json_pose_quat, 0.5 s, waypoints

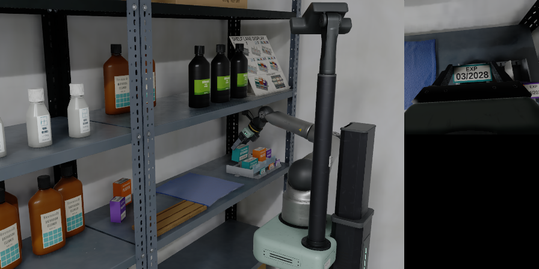R 568 -455 991, 64 0 -77, 0 -100 0, 89. Base. Camera -510 1388 1554, 56 -79 -23, -82 -58 0
{"arm": {"position": [0.568, -0.455, 0.991], "rotation": [0.001, -0.941, 0.000, -0.338], "gripper": 0.089}, "base": [0.000, 0.000, 0.000]}

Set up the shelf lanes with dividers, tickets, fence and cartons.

{"arm": {"position": [0.566, -0.454, 0.964], "rotation": [0.000, -0.948, 0.001, -0.319], "gripper": 0.082}}
